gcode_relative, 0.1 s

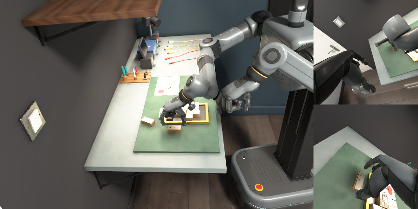R 612 134 61, 0 -1 -100, 92 -40 0, 49, tips 17 2 123, 28 91 125, 6 44 75, -13 41 67. L 429 338 250, -1 0 -100, -100 0 1, 46, tips 17 -4 124, 27 -89 125, 6 -43 75, -13 -40 66. Camera 701 1010 827, -2 -80 -60, -99 12 -12

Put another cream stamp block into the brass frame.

T1 G91 G1 X-0.4 Y0.3 Z-5.2 A0.0 B0.0 C0.0 S49.3
T2 G91 G1 X0.0 Y0.0 Z0.0 A0.0 B0.0 C0.0 S45.9
